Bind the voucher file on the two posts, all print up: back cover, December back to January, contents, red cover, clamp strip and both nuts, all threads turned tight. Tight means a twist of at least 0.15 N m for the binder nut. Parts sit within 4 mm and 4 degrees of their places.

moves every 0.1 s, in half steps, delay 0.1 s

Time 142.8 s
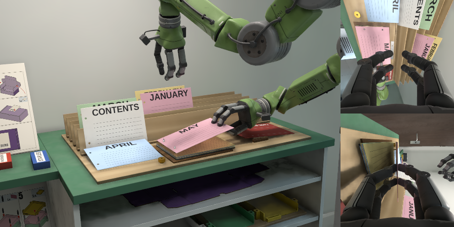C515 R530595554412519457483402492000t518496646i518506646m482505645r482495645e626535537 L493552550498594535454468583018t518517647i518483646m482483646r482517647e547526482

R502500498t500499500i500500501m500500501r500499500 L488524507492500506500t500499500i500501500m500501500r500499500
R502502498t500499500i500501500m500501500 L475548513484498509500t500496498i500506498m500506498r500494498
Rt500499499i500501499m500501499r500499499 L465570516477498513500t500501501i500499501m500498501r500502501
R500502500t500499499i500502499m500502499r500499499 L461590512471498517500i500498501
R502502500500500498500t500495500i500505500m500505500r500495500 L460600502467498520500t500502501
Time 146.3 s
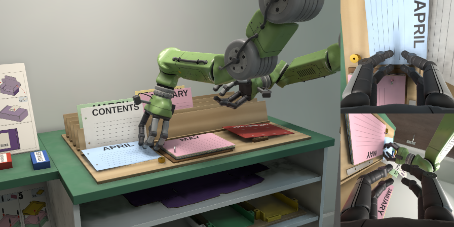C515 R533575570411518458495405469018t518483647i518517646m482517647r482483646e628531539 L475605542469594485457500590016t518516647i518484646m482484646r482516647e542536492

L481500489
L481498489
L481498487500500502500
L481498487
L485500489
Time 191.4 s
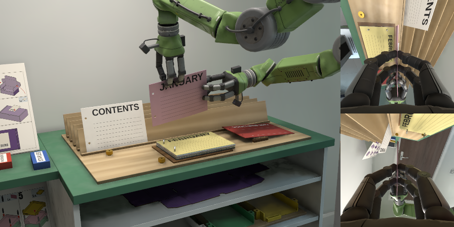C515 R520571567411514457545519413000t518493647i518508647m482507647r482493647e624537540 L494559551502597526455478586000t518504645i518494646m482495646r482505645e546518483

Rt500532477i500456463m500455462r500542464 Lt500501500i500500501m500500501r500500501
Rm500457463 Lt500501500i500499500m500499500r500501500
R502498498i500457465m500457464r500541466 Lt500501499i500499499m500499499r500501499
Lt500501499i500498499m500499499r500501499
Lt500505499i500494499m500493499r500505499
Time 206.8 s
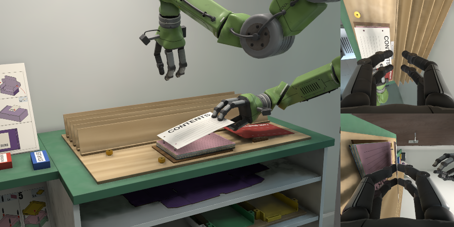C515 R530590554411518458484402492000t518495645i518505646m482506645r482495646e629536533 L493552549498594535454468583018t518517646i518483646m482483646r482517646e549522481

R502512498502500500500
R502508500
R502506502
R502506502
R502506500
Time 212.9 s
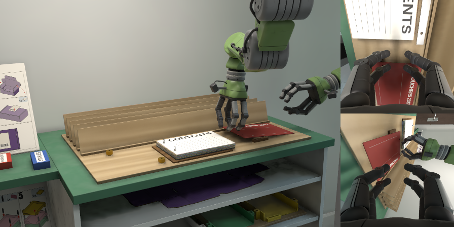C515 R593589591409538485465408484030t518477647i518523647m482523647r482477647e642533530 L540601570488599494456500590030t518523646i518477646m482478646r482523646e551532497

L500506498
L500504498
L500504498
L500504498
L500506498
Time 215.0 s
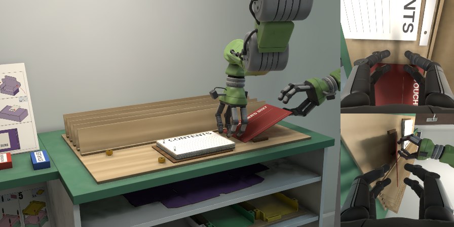C515 R591590590408537484466407484029t518478647i518523647m482522647r482477647e642534531 L540605570488599494456500590030t518523646i518477646m482477646r482523647e551533498

R462516490500500502500t500506500i500494500m500494500r500506500
R472510495t500506500i500494500m500494500r500506500
R484504497t500506500i500494500m500494500r500506500
Rt500506500i500494500m500494500r500506500
R500498498t500506500i500494500m500494500r500506500
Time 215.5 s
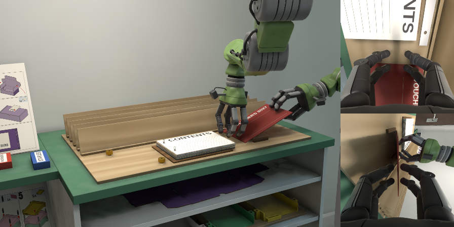C515 R583594589408536483467407484012t518487647i518514647m482514647r482485647e641535531 L540605570488599494456501590030t518523646i518477646m482477646r482523647e551533498

Rt500506500i500494500m500494500r500506500
Rt500505500i500494500m500494500r500506500
Rt500507496i500490495m500490495r500510495
Rt500519488i500472482m500472482r500527483
Rt500530479i500459467m500459467r500540468
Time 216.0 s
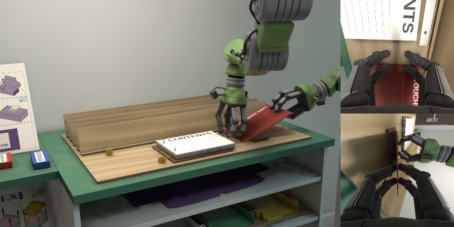C515 R583593589408536483467407484000t518493648i518508648m482508648r482493648e641535531 L540605570488599494456500590030t518523646i518477646m482477646r482523647e551533498

Rt500532477i500457464m500457464r500542465 L500502498t500498500i500502500m500502500r500497500
Rr500541466 L500490498t500496500i500504500m500505500r500495500
Rm500458465 L498474500t500496500i500504500r500495500
Rt500530478 L498442506t500496500i500504500m500504500r500496500
L494418510t500492498i500512497m500511497r500488496
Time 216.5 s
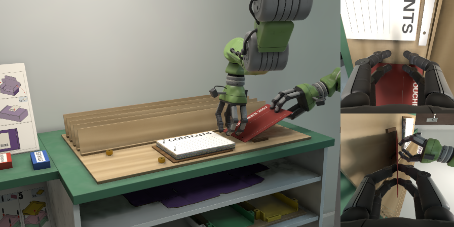C515 R583594589408536483467407484000t518495646i518506646m482506646r482495645e641535531 L540603570488599494456500590024t518520646i518480646m482480646r482519647e551532497

R502488498500500502500 L479402513502500500500t500499500i500501500m500502500r500499500
R500478496498500506500 L459400514504500498500t500494498i500509497m500510497r500490497
R486466489496500510500 L433412517510500496500t500503501i500496501m500496501r500505501
R467464476493500512500 L413432512516500497500r500504501
R442478461493498512500 L402440497520500497500i500495502m500494502r500506502
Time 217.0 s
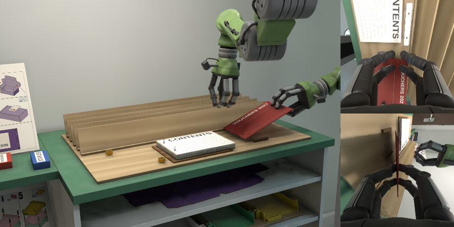C515 R582590588407532483470406486000t518495645i518506646m482506646r482495645e641534530 L532581574489599498456497590010t518513645i518488645m482489645r482511645e549526499

R424496448496498510500 L401440479522500495500
R415504442496500510500 L406440461522500495500
R413506440498500510500 L412440448522500495500
R413508442498500510500 L423440436522500497500
R415508442498500508500 L431442429522500497500
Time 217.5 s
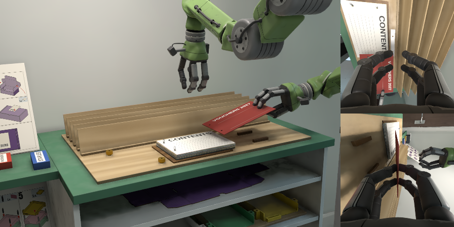C515 R566587578405524481478403490000t518495645i518507646m482506646r482495645e640535523 L510567570493599515456483588018t518517646i518483646m482483647r482517647e545524491

R415508444496500508500 L442448425520500497500
R415508444496500508500 L451456428516500497500
R422508448496500508500 L469468444510500496500
R434506455498500506500e494506504 L482480463506500498500e509486486
R454504468498502504500r500540468 L493492482e506488492
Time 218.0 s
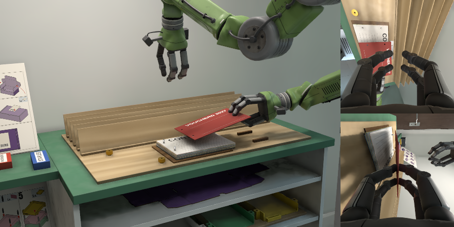C515 R541589562403516479485401493000t518495645i518507646m482506646r482495645e639536523 L494553552497594534455469584018t518517646i518483647m482483647r482517647e548523482

R469502480
R488502489500500502500
R496500496
hold
hold
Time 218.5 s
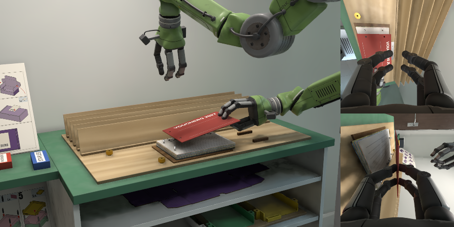C515 R534590557403514480487401494000t518495645i518507646m482506646r482495645e638537524 L493552550497594534455468583018t518517646i518483647m482483647r482517647e549522481

R498498498500500498500 L502496498
R492496494502498496500
R485498489504498494500
R481500487504498492500
R483500487502498492500
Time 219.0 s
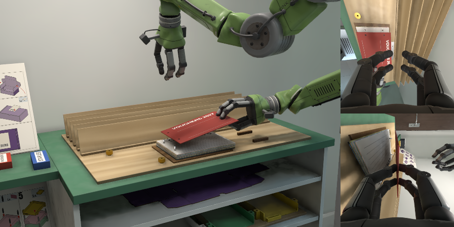C515 R532590556404516479485401492000t518495645i518507646m482506646r482495645e638537524 L493552550497594534455468584018t518517646i518483647m482483647r482517647e549521481

R486500491502498494500
R494506494
R500510498
R502512500
R502508500
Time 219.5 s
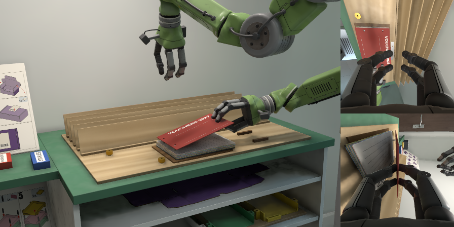C515 R529592554405521478481402491000t518495645i518506646m482506646r482495645e637536525 L493552549497594534455468584018t518517646i518483647m482483647r482517647e549521481

R502506500
R502506500
R502506500
hold
R504502498
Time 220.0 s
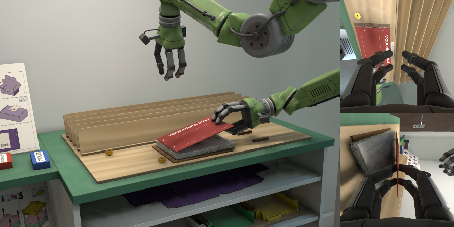C515 R529594555405521478481402491000t518495645i518506646m482506646r482495645e636537526 L493552549497594534455468584018t518517646i518483647m482483647r482517647e549521481

hold
hold
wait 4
R504500498
hold
hold
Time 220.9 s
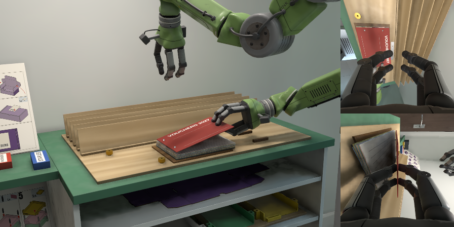C515 R529594555405521478481402491000t518495645i518506646m482506646r482495645e636537526 L493552549497594534455468584018t518517646i518483647m482483647r482517647e549521481

hold
Lt500503501i500497501m500497501r500503501
Lt500516505i500484504m500484504r500517504
Lt500534505i500464504m500463504r500537504
Ri500457464r500540469 Lt500544501i500452500m500452500r500548500
Lt500539496i500459496m500459496r500541496
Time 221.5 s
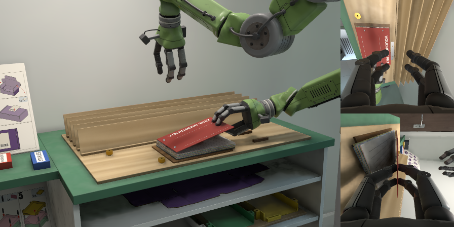C515 R529594555405521478481402491000t518495645i518506646m482506646r482495645e636537526 L493552549497594534455468584051t518534651i518467651m482467651r482533651e549521481

Lt500524495
Lt500512497
Rt500529478i500458464m500459465r500539469
Rt500529479 Lt500501499
Rt500515491i500476485m500477486r500522487 Lt500499500
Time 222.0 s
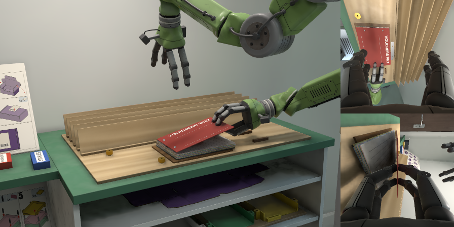C515 R529594555405521478481402491000t518495645i518506646m482506646r482495645e636537526 L493552549497594534455468584126t518575647i518427647m482427647r482574647e549521481

R502500500t500498500i500502501m500501500r500499500
Rt500498500i500503501m500503500r500498500
Rt500498500i500503501m500503500r500497500
Rt500498500i500503500m500502500
Rt500498500m500502500r500498500
